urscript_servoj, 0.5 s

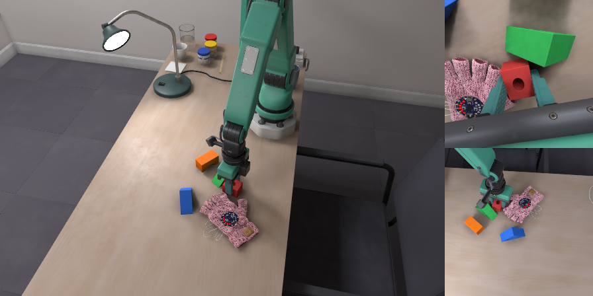R joints -32 21 128 31 92, 296 182 28, 0 0 -100, -87 -49 0, 37. Camera 701 746 885, -38 -59 -71, -84 54 1
servoj([-0.5517, 0.3711, 2.2384, 0.5348, 1.6063])
rq_move(168)

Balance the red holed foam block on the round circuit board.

servoj([-0.5566, 0.3152, 2.2091, 0.6199, 1.6111])
rq_move(183)
